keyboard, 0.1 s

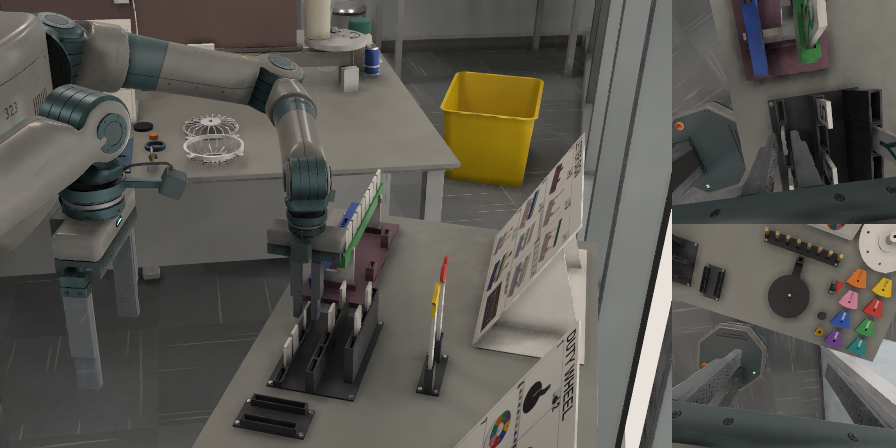R -245 589 840, 0 100 0, -9 0 -100, 128. L -37 878 1353, 0 100 0, 97 0 -25, 21. Base. Camera 921, 1 46 89, 100 -2 0

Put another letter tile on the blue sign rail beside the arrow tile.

L> w1 x21
